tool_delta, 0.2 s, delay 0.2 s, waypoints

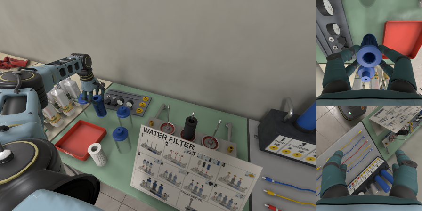R 541 262 -60, -32 88 36, -48 -48 74, 112, tips 19 -66 131, 19 66 131, -19 66 131, -19 -66 131. L -335 532 586, 0 100 0, -38 0 -92, 37, tips 19 26 130, 19 -27 131, -19 -26 130, -19 27 131. Base. Head 34 45. Camera 1516, 0 70 71, 100 0 0

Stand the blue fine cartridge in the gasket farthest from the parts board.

R500499500500500500500 L500500380500500500485t500486496i500523492m500522493r500477492 B500500500 E500500
